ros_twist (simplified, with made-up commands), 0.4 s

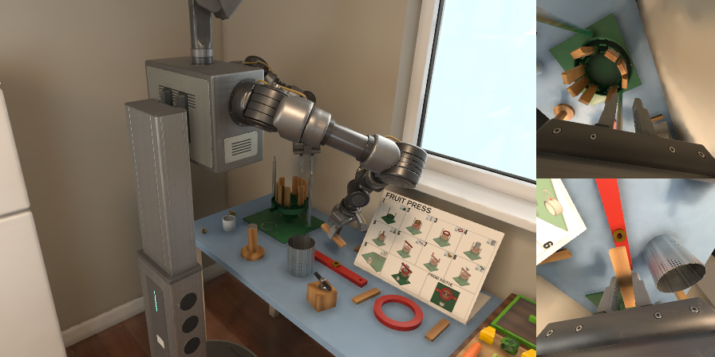R 408 -248 898, 0 40 -92, -100 1 1, 23. L 589 59 1008, 0 -8 -100, 77 -63 5, 27. Base. Camera -642 -1034 1667, 62 67 -40, 74 -68 1

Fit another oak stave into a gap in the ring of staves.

right_twist: {linear: {x: 0.107, y: 0.142, z: 0.158}, angular: {x: 0.71, y: -0.01, z: 0.02}}
right_gripper: {position: 0.000}
left_twist: {linear: {x: -0.108, y: -0.150, z: 0.190}, angular: {x: -0.63, y: -0.30, z: -1.20}}
left_gripper: {position: 0.034}
cmd_vel: {linear: {x: 0.000, y: 0.000}, angular: {z: 0.000}}
